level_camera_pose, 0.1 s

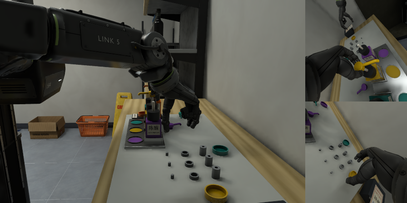R 67 183 500, 0 100 0, 88 0 48, 59, tips 13 3 104, 20 75 105, 5 75 105, -8 33 55, -17 32 50. L 1 168 855, 1 100 0, -35 1 94, 23, tips 13 -19 104, 20 -55 105, 5 -55 105, -9 -36 47, -18 -35 43. Base. Camera 1217, 0 24 97, 100 0 0
R517546375500600500588500548059t500500500i500500500m500500500r500500500l500500500 L500542464501600500465501594023t500500500i500500500m500500500r500500500l500500500 B500500500

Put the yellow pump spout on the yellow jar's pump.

R517546375500600500588500548060m500499500 L500543464501600500465501594009t501490498i499507498m500504498l501501500
